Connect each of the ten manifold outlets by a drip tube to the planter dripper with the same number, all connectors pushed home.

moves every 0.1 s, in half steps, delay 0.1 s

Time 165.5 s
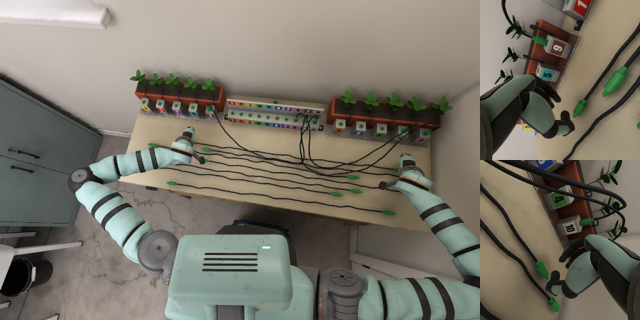C573 R625724303537593496521496598010t514523591i514556591m505536562e619657214 L423724339464593510482504402010t515477591i514444591m505463562e370658283

hold
hold
R500496498 L500498498
hold
R500498498
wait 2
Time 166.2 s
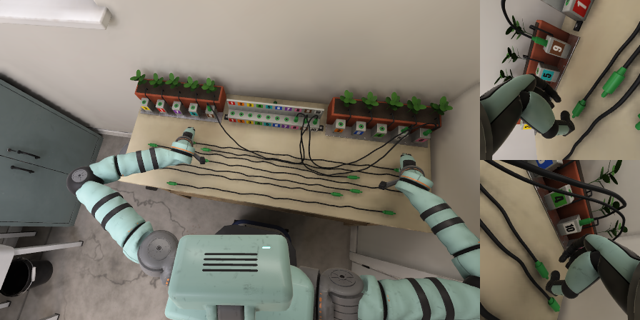C573 R626725303537593496521496598010t514523591i514556591m505536562e619658214 L423724339464593510482503402010t515477591i514444591m505463562e370658283

hold
R498516500 L500520500
R498536500 L498538500
R500538500 L498538500
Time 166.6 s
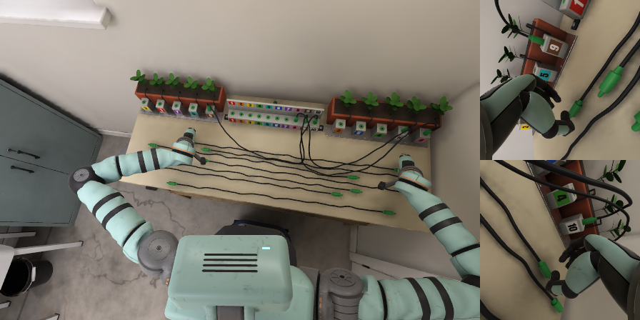C573 R626729303537593496521496598010t514523591i514556591m505536562e619660215 L423729339464593510482503402010t515477591i514444591m505463562e371660284

R500530498 L498528500
R498516496500502498500 L500518498
R498506496t500502500i500497500 L498508498t500498499i500503500
R498500498500500500500t501504500i501495500 Lt500496499i501505500
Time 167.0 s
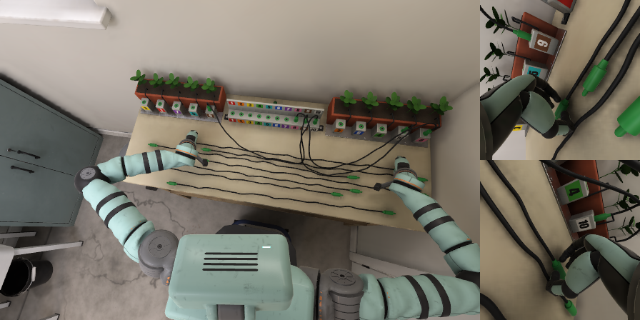C573 R626734303538592495521496598009t514524591i514555591m505536562e619664216 L423734339464593510482503402010t515477591i514445592m505463562e371663285

Rt501504500
Ri501495500 Lt500497500i501505500
Ri500495500 Lt500498500i500505500
Rt500499500i499500500 Lt500502500i500501500
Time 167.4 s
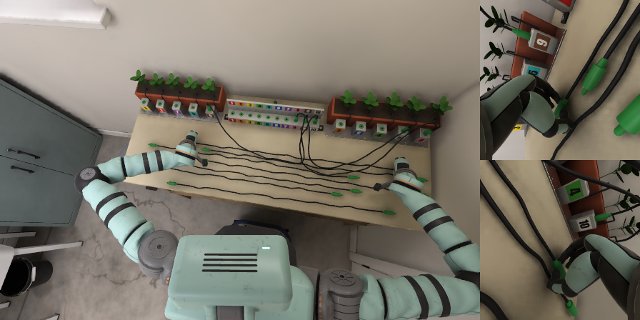C573 R626734303538593495521497598004t514526591i515550592m505536562e619664216 L423734339464593510482503402004t515473591i515450592m505463562e371663285

Rt501504497i501495497m500500499 L500498498t500497498i500504497m500500499
Rt501510495i502490494m500500497 Lt501491495i502508494m500500497
Rt502514493i503486492 Lt501487494i502511493
Rm500500497 Lm500500497
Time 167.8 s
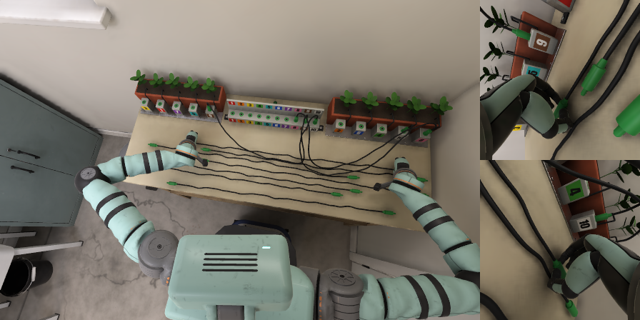C573 R626734303538593495521497598003t514527590i515549591m505536560e619664216 L423734339464593510482503402003t515473590i515451591m505463560e371663285

Rm500500497 Lt502487494i503512494m500500497
hold
Rt502514493m500500497 Li503513493m500500497
hold
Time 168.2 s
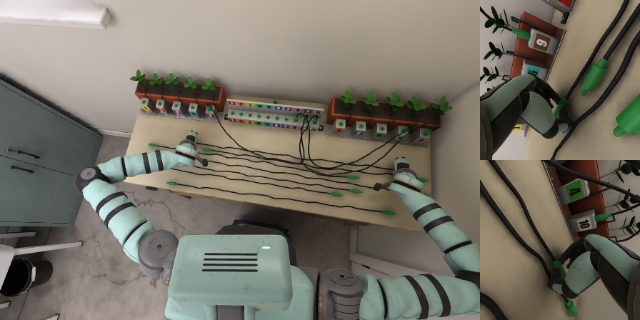C573 R626734303538593495521496598003t514527590i515549591m505536557e619664216 L423734339464593510482503402003t515473590i515451591m505463557e371663285

R498498498500498500500
R496492498504490500500m500500498 L498492498500500496500m500500498
R494482497508480503500 L498484500501502490500
R490470497511470507500 L498476502500502482500
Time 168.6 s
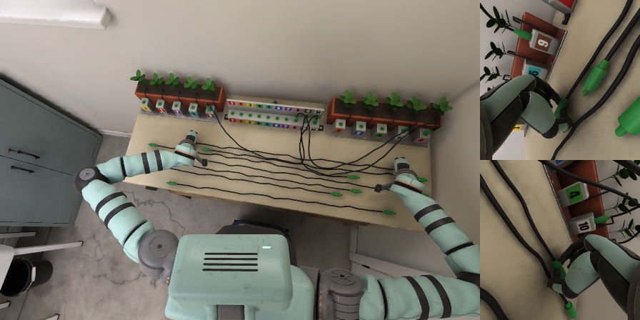C573 R625732303537593501513494599003t514527590i515549591m505536555e619661214 L423732339467594510482504402003t515473590i515451591m506463554e370662283

R484462496515464512500i503487492m500501498 L498472502500502476500m500499498
R474456497517462516500 L495472506501500472500
R466452501514462519500 L495472510501500472500
R465458505512470519500 L497476512502500476500
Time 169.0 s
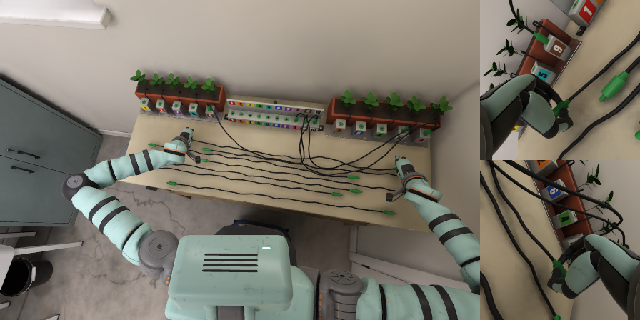C573 R619724304524595519487483598002t515528590i515549591m505537553e618650208 L423727341486599510483508402002t515472590i515452591m506462553e366658277

R467464507510478517500 L497482512502500480500
R471472505509486515500 L495486510502498484500
R476476504507490513500 L495486506503498488500
R476478504505490513500 L497486506503500488500
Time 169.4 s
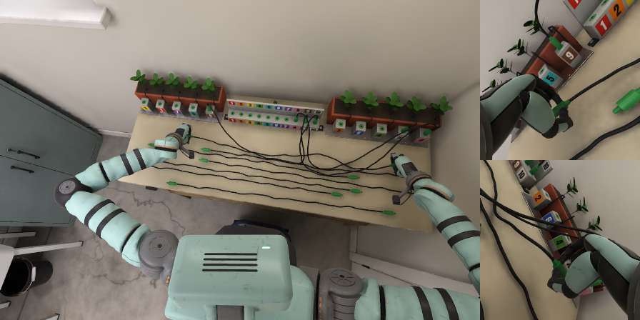C573 R613718306510595528477475594002t515528590i515549591m505537553e617647207 L423724343499599512485512402002t515472590i515452591m506462552e364656274

R472478503503490512500 L497488506501500488500
R465476507503490514500 L495488508501498486500
R457470510504490519500 L493484513502498482500
R436460516507488527500 L490478519503496474500
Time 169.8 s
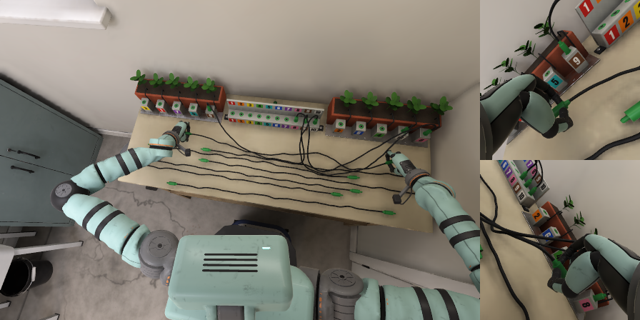C573 R606712308497595531474470592002t515528590i515549591m505537553e617647207 L423721346510599513487514402002t515472590i515452591m506462552e363655272

R415452524509490535500 L487472525505494468500
R403450531506494541500 L483470530506492464500
R398454532504498545500 L479470532506490462500
R404464533504504541500 L479472530505490466500
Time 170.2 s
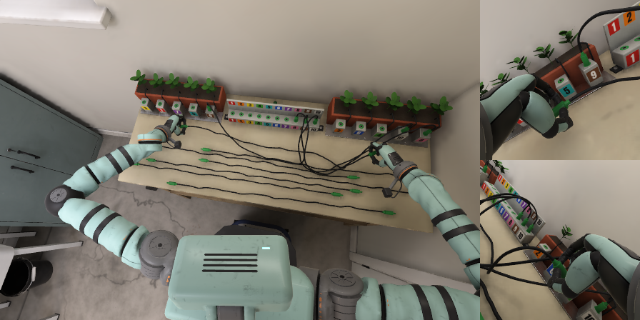C573 R585703314468589534480459589002t515528590i515549591m505537553e618651211 L420715353534592518497520402002t515472590i515452591m506462552e361653268

R414472532502508536500 L481476526505490470500
R427478525501510530500 L484478521504490476500
R440482520502510524500 L484482515504492480500
R444482519502512522500 L486484515504492480500
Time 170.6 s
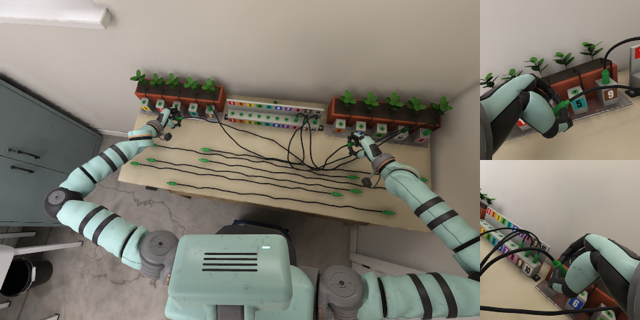C573 R568698321451578538496455589002t514528590i515549591m505537553e617648221 L417711358549584523508522403002t515472590i515452591m506462552e360654267

R444488521500514524500 L484484517502490480500
R435492526499522530500 L480480520502488476500
R425494531498530536500 L478478522505484472500
R422498533500536536500 L478480524505482470500
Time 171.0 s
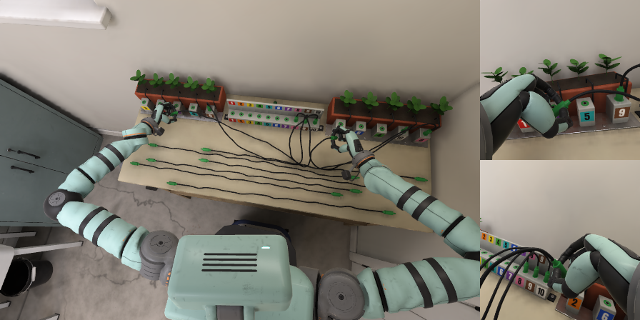C573 R553696327441566547521457588002t514528590i515549591m505537553e613644235 L414707363561573530521521405002t515472590i515452591m506462552e359656266

R427502531500538536500 L476482522505482470500
R435504528501540534500 L478482520505480472500
R443508527503544532500 L478484518505480474500
R449510523503544530500e447546591 L483488514504480476500
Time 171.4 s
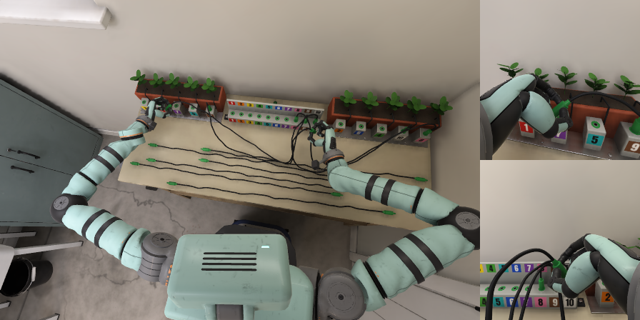C573 R538697335443551565557467576002t514528590i515549591m505537553e604648255 L409703368570558541539518409002t515472590i515452591m506462552e358665264

R456510522503546528500e439552586 L485490513504480478500
R462512520505548527500e425544585 L487492511504478478500
R466512519506548525500 L487494511504478480500
R470514515506550523500 L489496509504478480500t500488494e506550499
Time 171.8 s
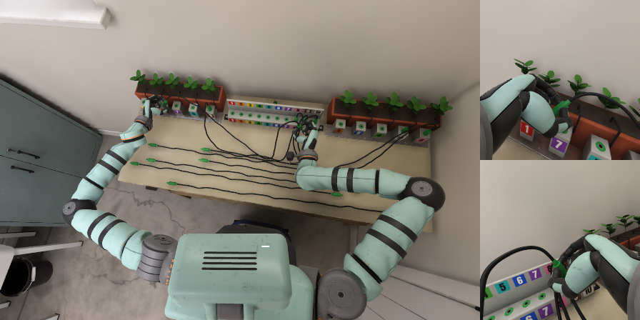C573 R530700340460539583584480550002t514528590i515549591m505537553e590657273 L405702372571546554555512417002t515472590i515452591m506462552e358676262

R475514514506552521500 L493498507504478482500e508552497
R479512514508552519500 L495498506504478484500e514560499
R483512514508552517500 L495502506504478484500
R487514513507552515500 L497504506504478484500
